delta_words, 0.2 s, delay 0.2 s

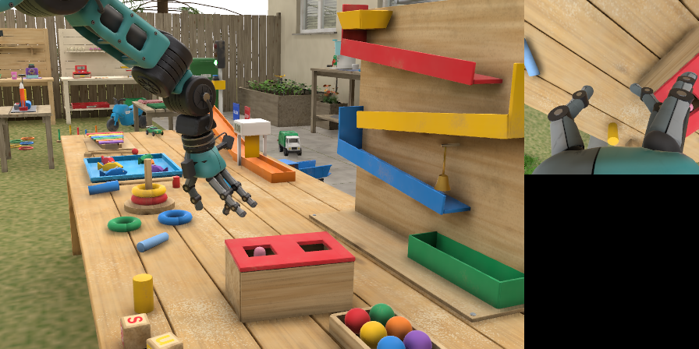R -97 305 1043, 15 97 19, 85 -2 -53, 50, tips 0 -33 122, 19 84 110, 0 31 123, -19 84 110. Camera 446, 0 23 97, 100 0 0

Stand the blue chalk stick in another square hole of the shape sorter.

R left 64 down 20 away 87 tipaway 9 ccw 2 tipright 4 open 1t500500500i500502498m500500500r500502498
